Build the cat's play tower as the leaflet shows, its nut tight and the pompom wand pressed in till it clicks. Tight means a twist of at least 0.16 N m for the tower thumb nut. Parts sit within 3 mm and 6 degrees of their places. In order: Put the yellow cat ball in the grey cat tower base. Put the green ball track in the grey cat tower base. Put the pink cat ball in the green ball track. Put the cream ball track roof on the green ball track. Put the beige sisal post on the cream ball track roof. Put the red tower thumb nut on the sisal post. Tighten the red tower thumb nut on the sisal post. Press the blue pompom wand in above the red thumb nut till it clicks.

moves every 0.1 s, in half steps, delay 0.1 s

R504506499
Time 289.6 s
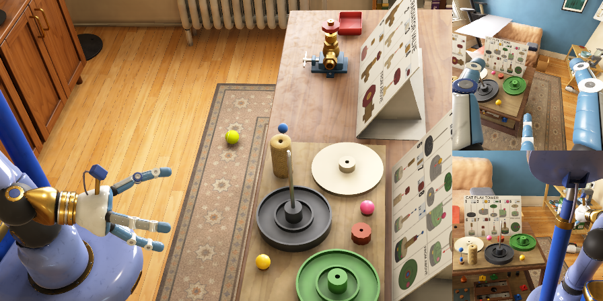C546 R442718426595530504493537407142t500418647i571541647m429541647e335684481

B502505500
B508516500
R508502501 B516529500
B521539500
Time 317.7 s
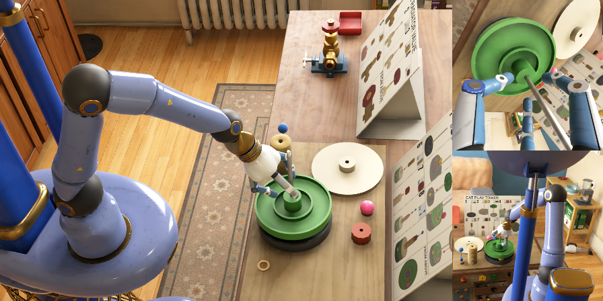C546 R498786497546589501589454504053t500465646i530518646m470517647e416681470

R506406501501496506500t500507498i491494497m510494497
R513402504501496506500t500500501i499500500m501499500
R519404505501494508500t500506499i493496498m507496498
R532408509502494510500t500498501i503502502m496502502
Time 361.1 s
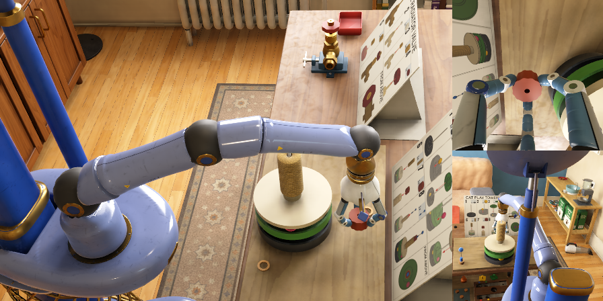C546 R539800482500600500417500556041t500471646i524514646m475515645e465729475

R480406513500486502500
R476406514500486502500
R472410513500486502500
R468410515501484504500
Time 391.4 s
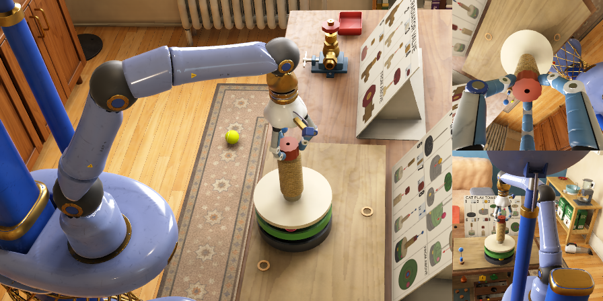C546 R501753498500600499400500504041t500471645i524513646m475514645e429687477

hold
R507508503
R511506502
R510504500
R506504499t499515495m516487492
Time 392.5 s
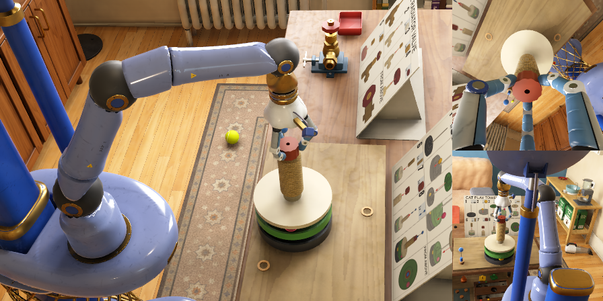C546 R502753497500600499400500503041t500471645i524514645m475514645e429687477

R509504494
R507502495
hold
R506504497
R506504499
R506506499t499514495i487491494m518486491
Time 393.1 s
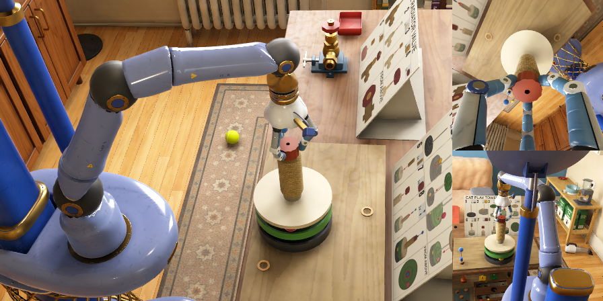C546 R502753497500600499400500503041t500472646i523514645m475515645e429687477

hold
R506506497
R505506495
R505504493
R506504497
Rt499514495m517487492
R504506499t499514494m518487491
hold
R506508497t499514495m519486491
R503506495
R501504496t499514495m518487492
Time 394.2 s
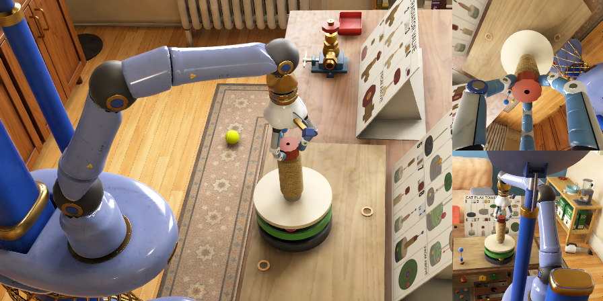C546 R502753497501600500400501503041t500471645i523514645m475514645e429687477

R504504497
R504506499t499515495m519487491
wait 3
R502504498
R499504496
R499504496
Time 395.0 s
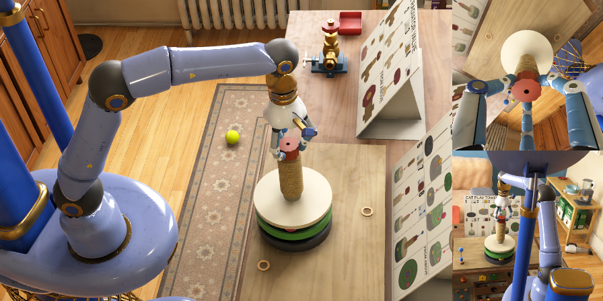C546 R501753497501600500400501503041t500470646i523513645m475514645e428686477

R499500496
R502500500
R502504500
R502504500
R502506500
R504508499
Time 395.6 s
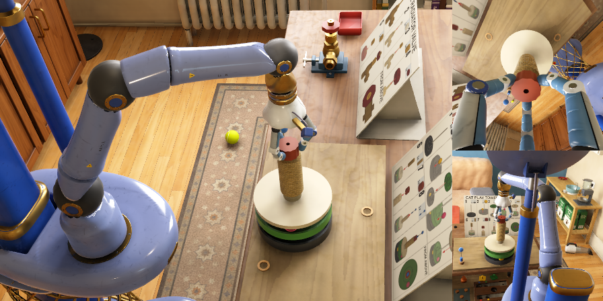C546 R501753497501600499400501503041t500470646i523513645m475513645e428686477

R502508500
R500506500
R500504502
R504504501
hold
Rt499516494i487492495m518489492
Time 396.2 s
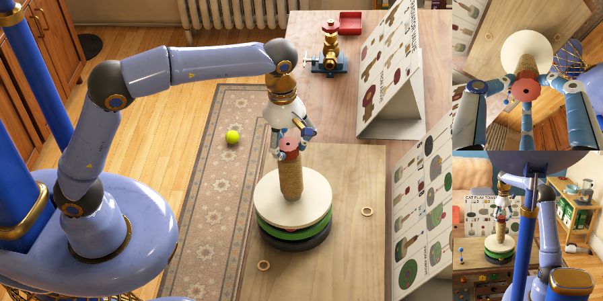C546 R501753497501600499400501504041t500470646i524513645m475513645e428686477

R504506499
R504508499
R502506502
R501504504
hold
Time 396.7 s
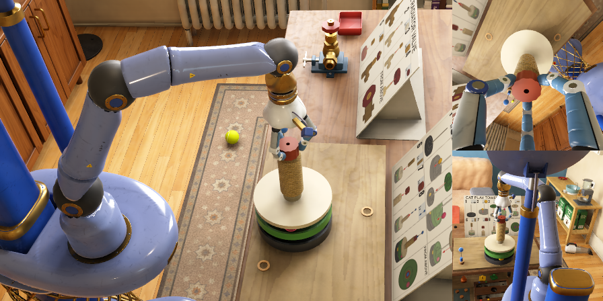C546 R501753497501600499400501504041t500470646i524512645m475513645e428686477

R503502506
R503500504
R502502502
R504504501
R504506501
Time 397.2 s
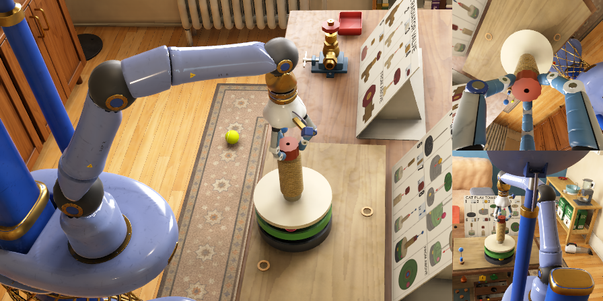C546 R501753498501600499400501504041t500470646i525512646m476514645e428686477

Rt499516493i486493494m517487491
R503508504
R503506506t499515494
R507502505
R507504503
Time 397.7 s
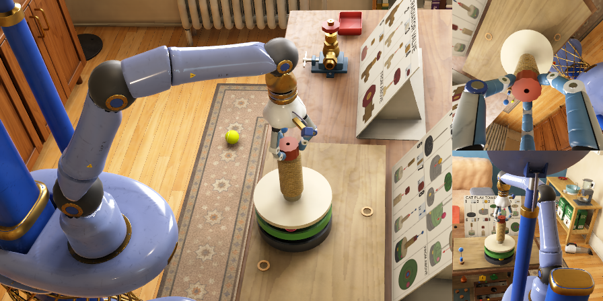C546 R501753498501600499400501504041t500470645i525512645m476514645e428687477

Rt499516494m516487492
R506506501
hold
R504508501
R507506503
R509504503
R508504501
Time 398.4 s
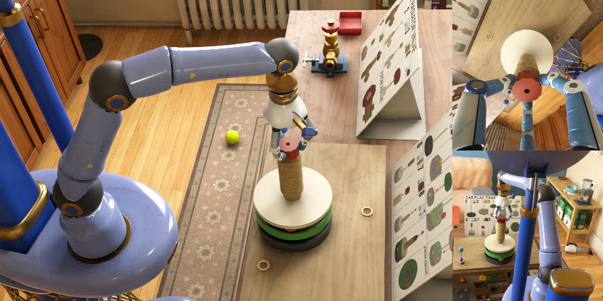C546 R501753498500600499400500504041t500471645i525513645m476514645e429687477

Rt499516494m515486492
R506506499
R506508499
R506508501
R508506501
R508504501
hold
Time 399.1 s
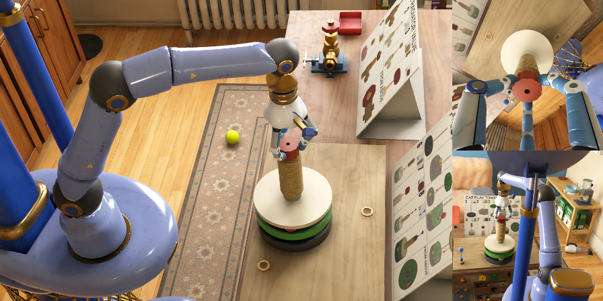C546 R502753498500600499400500503041t500471645i524513645m476514645e429687477

R506506499
hold
R506508499
hold
R510504498
R508504499t499515495i486493495
hold
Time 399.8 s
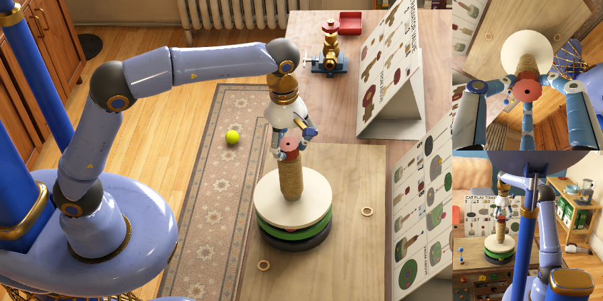C546 R502753497500600499400500503041t500472645i524514645m475515645e429687477

R506506499
R506508499
hold
R508506499
R510504498
R512504496
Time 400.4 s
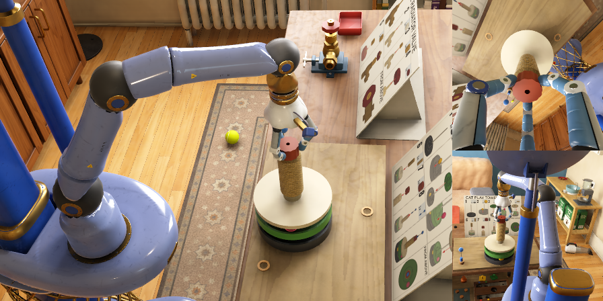C546 R502753497500600500400500503041t500472645i524514645m475515645e429687477

R512504496
R508502497
R506502499
R506504499
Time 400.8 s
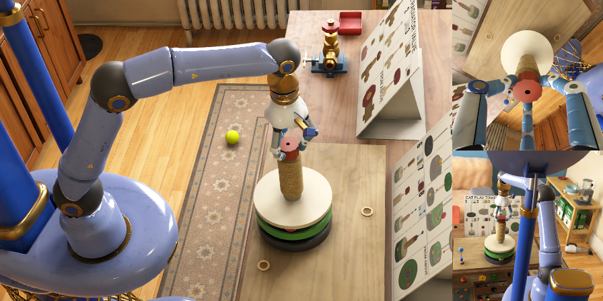C546 R502753497500600500400500503041t500472645i523515645m474515645e429687477

R506506499
Rt499514494i487490494m518485491
R506508497
R508506497
R509504494t499514495i488490495m517486492
R505504495
R504504497
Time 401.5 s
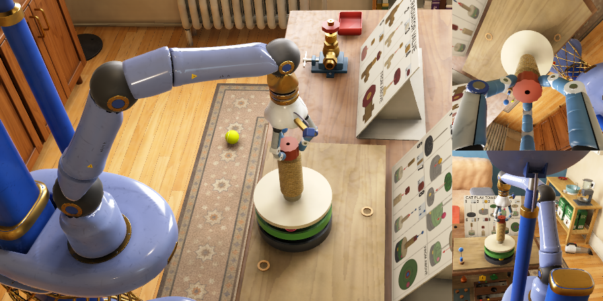C546 R502753497500600500400500503041t500472645i523515645m474515645e429687477

R506506497t499514495m518486492
R506508497t499514494m520486491
R506508499
R506508497t499514495m518487492
R505506495t499514495
R505504493
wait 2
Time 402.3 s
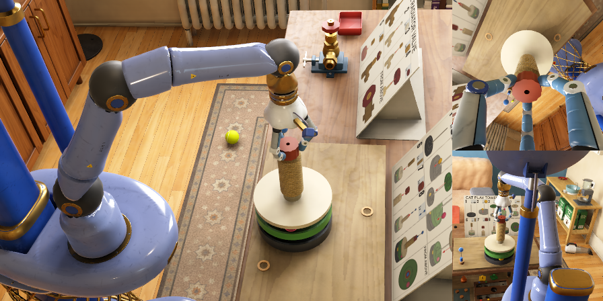C546 R502753497500600500400500503041t500471646i523514645m474514645e429687477

R505496495
R505490495
R505490495t499515494m520487490
hold
hold
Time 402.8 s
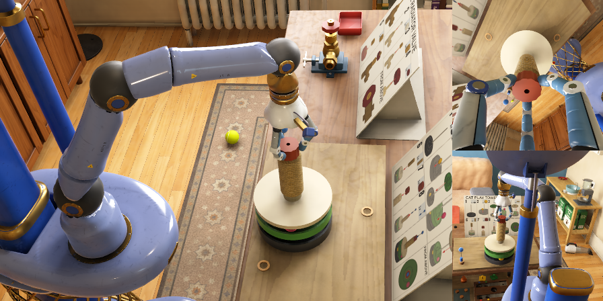C546 R502753497500600500400500503041t500471646i523514646m474514646e429687477

R504490497
R504486497
R504484499502500498500
R502504498500500500500
Rt500514494i483490491m518490492
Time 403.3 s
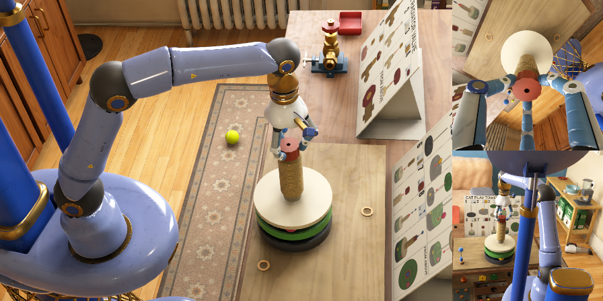C546 R502753497500600500400500504041t500471646i524514646m475514646e428687477

R504500497
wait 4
R503502495
R503504495
R504506497500500500500
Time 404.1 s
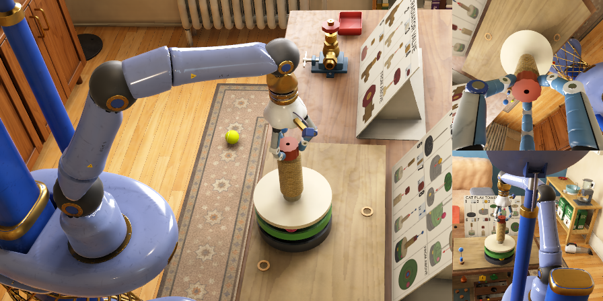C546 R501753497500600500400500503041t500471646i522513645m474514646e428687477

R504502497
hold
Ri485490493
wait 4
R503504495
R505506495
R505508495
hold
R504508497
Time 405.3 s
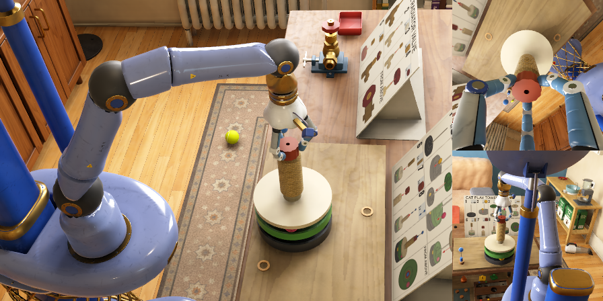C546 R501753497500600500400500503041t500471645i523513645m474514645e428687477

R505508495
R505508495
R504508497
R504508499t500514495m519489491
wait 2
R503506495
R503504495
R504504497
R504502499
R504502497
R504504497
R504506497
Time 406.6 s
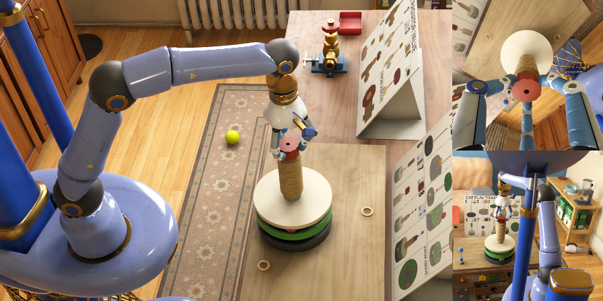C546 R501753497500600500400500503041t500471645i523513645m474514645e428687477

R504508499
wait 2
R506506499
R508504499
R508504497
R506502497
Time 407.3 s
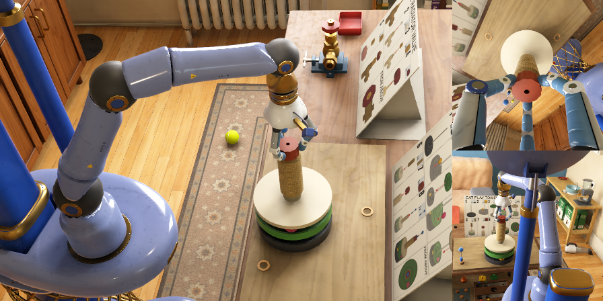C546 R501753497500600499400500503041t500471645i523514645m474514645e429687477

hold
R504504499
R504506499
R504508499
hold
R506508497
R505506495
R503504495
R503504495
R501502496
R502502498
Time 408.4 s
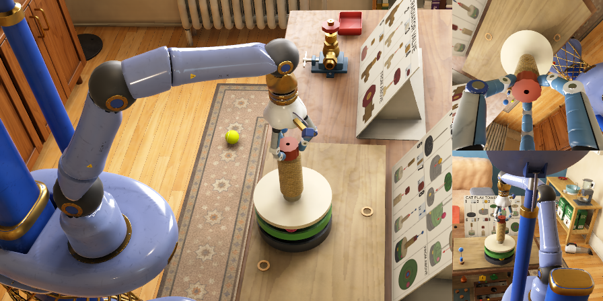C546 R501753497500600500400500503041t500471646i523513645m474514645e428687477

R504504499
R504506499
hold
R504508497
R502506498
R500504500
R504504499
hold
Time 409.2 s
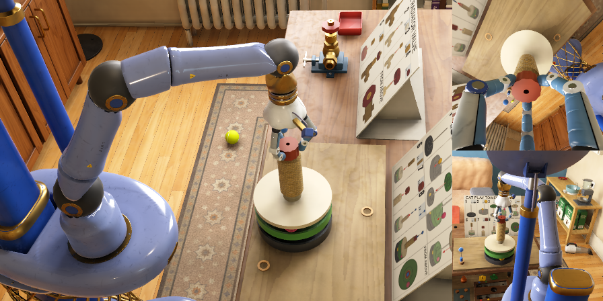C546 R501753497501600499400501503041t500470646i523513645m474514645e428686477

R504506497
R504506499
R504508499i486491494m518489492
hold
R504504501
R503504504
hold
R507502503
hold
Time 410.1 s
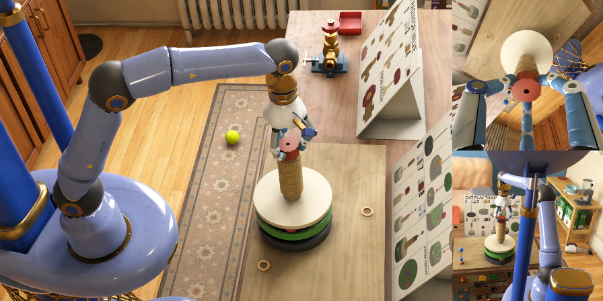C546 R501753497500600499400500503041t500470646i523513645m475514645e428687477

R507500505
R507498503
R506502501
R506504499
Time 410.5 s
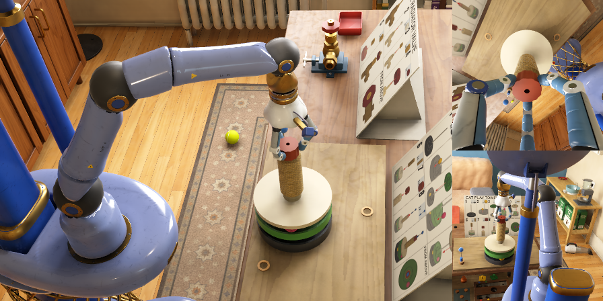C546 R501753497500600499400500504041t500471646i524513646m475514645e429687477

R506506501
R504508501
R506508501
R506508501
Ri484491493m517487492
R506508499
hold
R506506499
R506504501
R510502498
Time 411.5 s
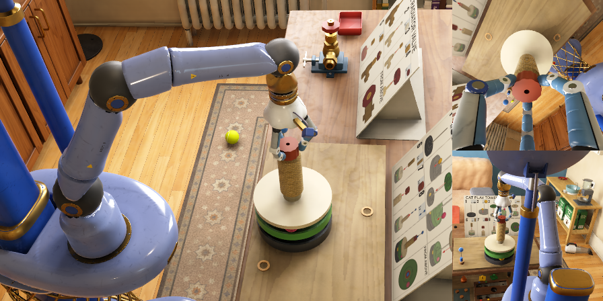C546 R501753497500600499400500503041t500471645i523513645m475514645e429687477

hold
R512502498
R508500497
R506502497
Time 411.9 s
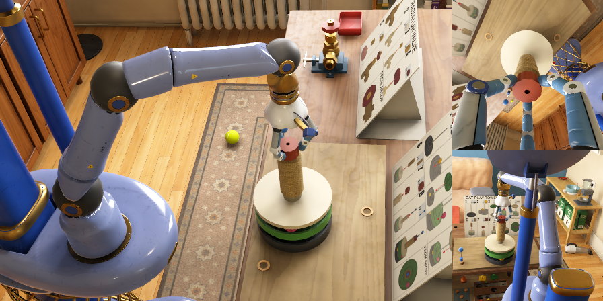C546 R502753497500600499400500503041t500472645i523514646m474515645e429687477

R506504497
R506506499t499514495i486489493m519486491
R504508499
R506508497
R508508497
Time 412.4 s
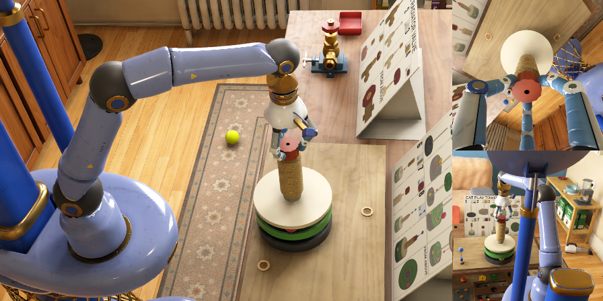C546 R501753497500600500400500503041t500471646i523514645m474514645e429687477

R507504495
R506504497t499514495i486490494m518487492
R504506497
Rt499514495m519487491
R504508497
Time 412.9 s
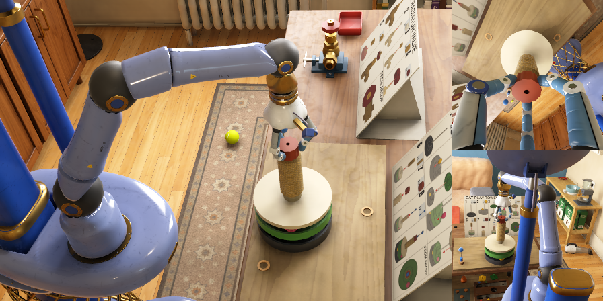C546 R501753497500600500400500503041t500471646i523513645m474514645e429687477

R504508499
R504506497
R503504495
hold
R504504497
R504506499
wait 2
R504506497
R501504494
hold
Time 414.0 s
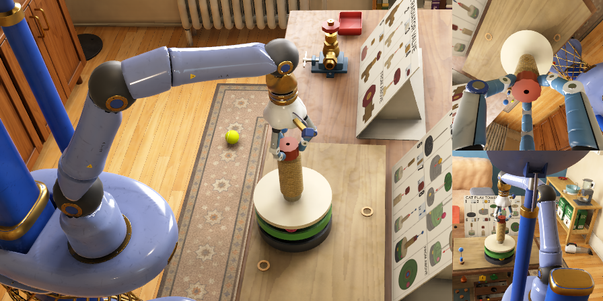C546 R501753497501600500400501503041t500471646i523513645m474514645e428687477

R501502494t499515494i488491494m520489491
R502500498
R502502500
R502504500
R502506500
R504508499
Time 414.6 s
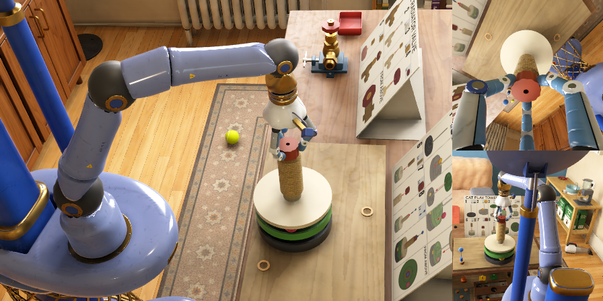C546 R501753497500600500400500503041t500470646i523513645m474513645e428686477

R502508498
R499506496
R500502498
R504504501
hold
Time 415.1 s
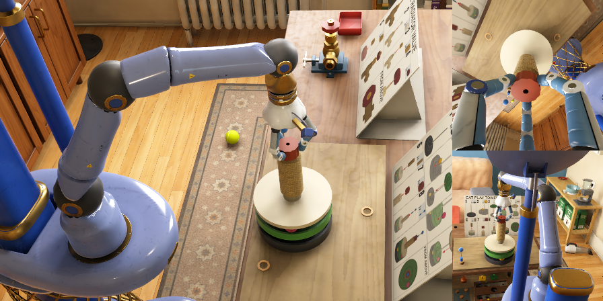C546 R501753497501600500400501503041t500470646i523512645m474513645e428686477

hold
R504506499
R502508500
R500506500t499516494i488492495
R502504502
R504504501
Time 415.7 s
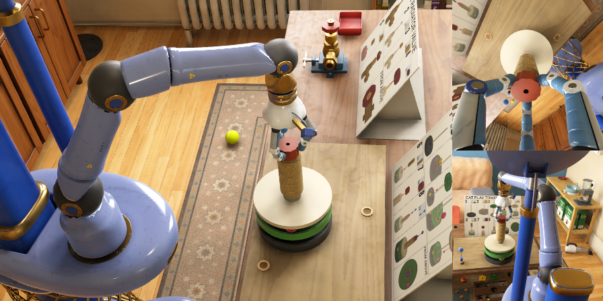C546 R501753497501600499400501504041t500470646i523512645m475513645e428686477

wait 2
R504506501
hold
R500504502
R501504504
Rt499516494i487493495m518488491
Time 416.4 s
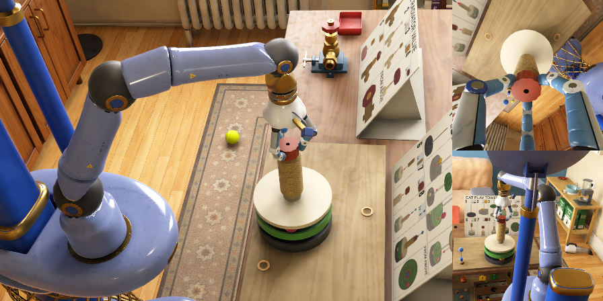C546 R501753497501600499400501504041t500470646i524512645m476514645e428687477

R503500506
R503500504
R504504501
R504506501
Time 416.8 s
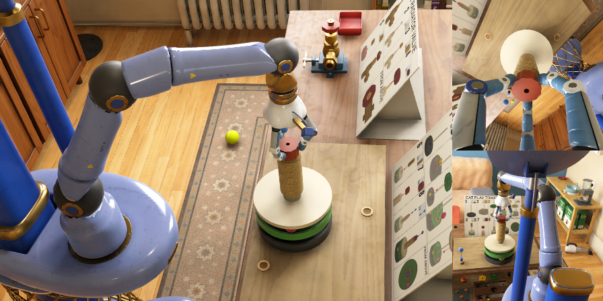C546 R501753497500600499400500504041t500470645i525512646m476514645e428687477

Rt499516494i486494495m517487491
R504508501
R503508504
R505504505
R507504505
R505506503
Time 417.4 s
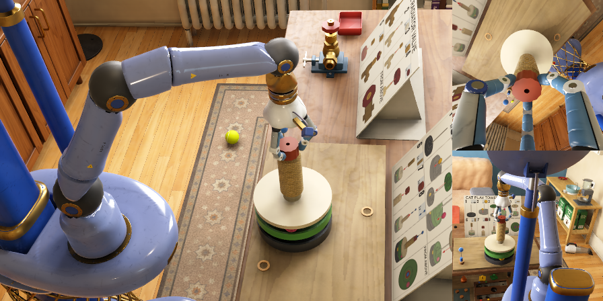C546 R501753498500600499400500504041t500470645i525512646m476514645e428687477

R504506501t499516494i485494495m516486491
hold
R504508501
hold
R507504503
R509502505
R509504505
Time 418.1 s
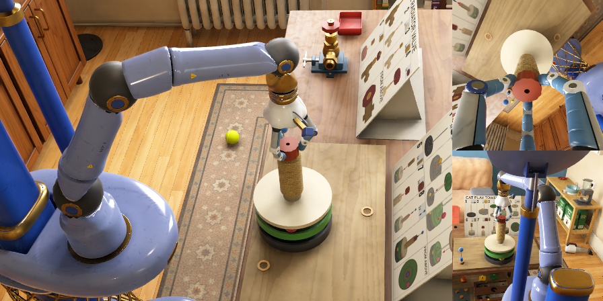C546 R501753497500600499400500503041t500471645i524513646m476514645e429687477

R509502505
R509500503i485493494m515484491
R506502501
R506504501
